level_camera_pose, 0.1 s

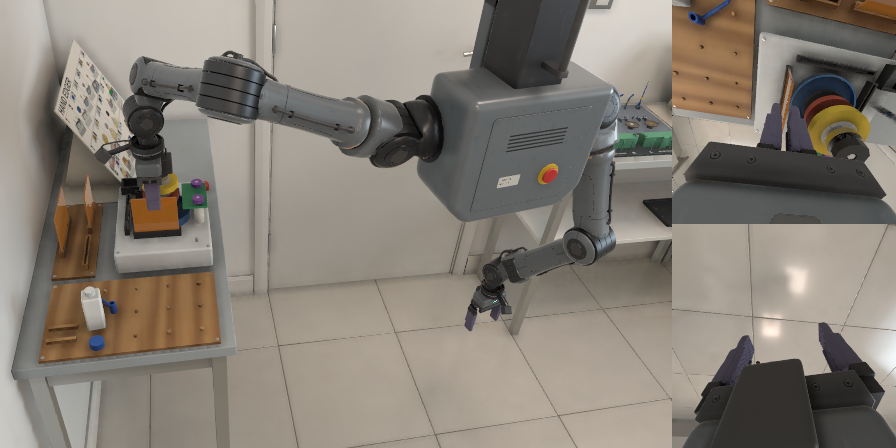R 574 1399 1373, 0 100 0, 87 0 49, 94. L -328 821 1105, 1 100 0, -21 0 98, 12. Base. Camera 1777, 5 61 79, 100 -8 0
R644850593500600500587500549094 L418705526501600500479500598012 B500500500

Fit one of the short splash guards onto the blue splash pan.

L418703526501600500479500598017
